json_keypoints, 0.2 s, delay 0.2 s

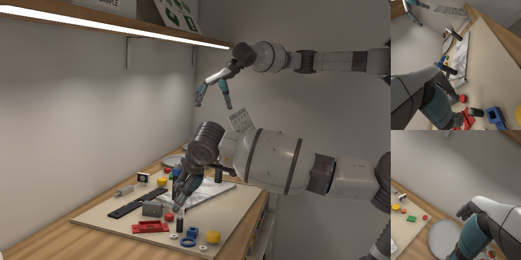R 772 -106 1129, 0 0 -100, 100 0 0, 119, tips 21 -14 152, 30 130 154, 6 130 155. L 709 500 912, 39 10 -92, -31 95 -2, 22, tips 21 -29 153, 22 -87 155, 9 -54 93. Base. Camera 376 1467 1327, 28 -94 -19, -95 -30 5
{"right": {"points": [772.5, -106.5, 1249.5, 702.8, -106.3, 1129.5, 841.8, -106.3, 1129.4], "thumb": [21.3, -13.6, 151.9], "index": [29.9, 129.6, 153.6], "middle": [5.8, 130.2, 154.5]}, "left": {"points": [662.4, 487.6, 1021.8, 702.4, 519.9, 911.4, 715.4, 480.1, 912.4], "thumb": [21.1, -28.7, 153.0], "index": [22.2, -87.4, 154.8], "middle": [8.8, -54.5, 93.0]}, "base": [0.0, 0.0, 0.000]}

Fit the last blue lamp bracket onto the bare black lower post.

{"right": {"points": [772.3, -106.5, 1249.3, 702.6, -106.4, 1129.4, 841.6, -106.5, 1129.2], "thumb": [21.2, -13.5, 151.9]}, "left": {"points": [596.5, 522.3, 996.9, 653.6, 546.3, 892.1, 656.4, 505.1, 892.3], "thumb": [21.0, -28.8, 153.0], "index": [22.0, -87.1, 154.8], "middle": [8.8, -54.7, 93.1]}, "base": [0.1, 0.2, 0.000]}
